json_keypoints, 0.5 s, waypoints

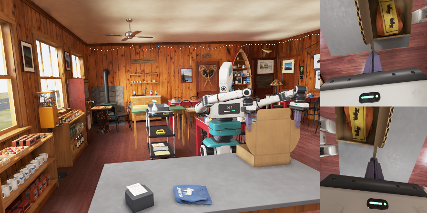R 539 -39 298, 0 6 -100, 100 0 0, 2. L 541 332 298, 0 -6 -100, -100 -1 0, 2. Base. Camera 1912 -830 672, -98 12 -13, 12 99 -4
{"right": {"points": [538.7, -45.9, 418.0, 528.0, -39.2, 298.2, 550.2, -39.3, 298.3]}, "left": {"points": [540.2, 338.8, 417.3, 529.3, 331.8, 297.5, 551.8, 332.0, 297.5]}, "base": [0.0, 0.0, 0.000]}

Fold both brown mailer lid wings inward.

{"right": {"points": [527.3, -43.6, 418.1, 516.8, -35.3, 298.2, 539.9, -40.0, 298.2]}, "left": {"points": [528.8, 335.6, 417.4, 517.8, 327.5, 297.6, 541.0, 332.5, 297.5]}}
